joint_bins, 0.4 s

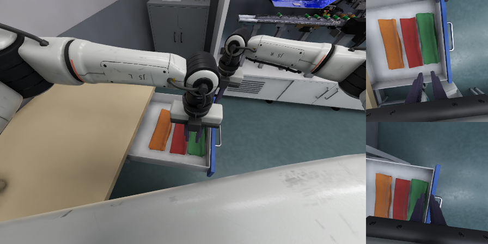R joints 85 45 -90 91 -92 82 -116, 513 -223 883, 3 8 -100, -31 -95 -9, 15. L joints 96 -1 -96 99 -85 83 81, 329 -81 914, 0 0 -100, -32 -95 0, 24. Torso joints 353. Base. Head -10 56. Camera 140 -13 1310, 55 -10 -83, -17 -98 0

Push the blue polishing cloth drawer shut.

112 182 135 168 134 102 112 31 140 163 139 167 140 137 133 159 128 128 128 128 128 128
